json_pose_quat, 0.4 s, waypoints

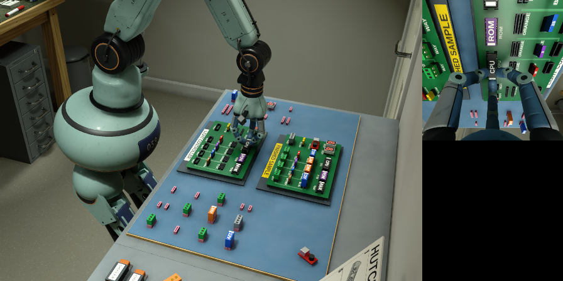R 384 -26 915, -1 0 -100, -87 48 0, 14, tips 0 -16 146, 13 7 147, -13 7 146. Base. Camera 677 -1129 1684, -29 78 -56, 94 35 1
{"arm": {"position": [0.384, -0.026, 0.915], "rotation": [0.003, 0.508, -0.862, 0.000], "gripper": 0.014, "thumb": [0.000, -0.016, 0.146], "index": [0.013, 0.007, 0.147], "middle": [-0.013, 0.007, 0.146]}, "base": [0.000, 0.000, 0.000]}

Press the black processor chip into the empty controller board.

{"arm": {"position": [0.386, -0.026, 0.910], "rotation": [-0.008, 0.504, -0.864, 0.011], "gripper": 0.000, "thumb": [0.000, -0.009, 0.143], "index": [0.003, 0.000, 0.141], "middle": [-0.004, 0.002, 0.142]}}
